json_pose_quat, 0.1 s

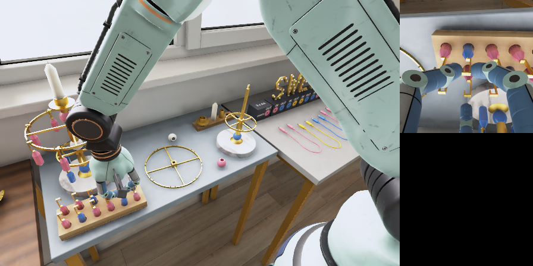R 389 304 84, 11 -8 -99, 55 83 -1, 43, tips 0 -14 147, 12 7 147, -52 30 146. Base. Camera -16 363 574, 63 -46 -62, -54 -84 7
{"arm": {"position": [0.389, 0.304, 0.084], "rotation": [0.062, 0.287, 0.956, -0.022], "gripper": 0.043, "thumb": [0.000, -0.014, 0.147], "index": [0.012, 0.007, 0.147], "middle": [-0.052, 0.030, 0.146]}, "base": [0.000, 0.000, 0.000]}

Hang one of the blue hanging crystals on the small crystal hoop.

{"arm": {"gripper": 0.039, "thumb": [0.000, -0.012, 0.147], "index": [0.009, 0.004, 0.146]}}
